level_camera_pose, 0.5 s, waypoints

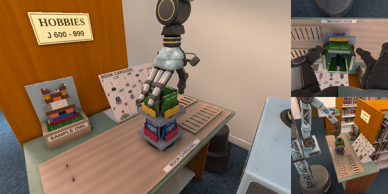R 84 233 503, -1 100 1, -78 0 -62, 107, tips 0 -66 176, 30 123 158, 0 64 178, -30 116 165. Camera 499, -2 43 90, 100 5 0
R521558376499600501422500438107t500500500i500500500m500500500r500500500

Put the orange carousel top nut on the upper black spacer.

R521548379499600500409499459091t500511500i500501499m500492500r500509492
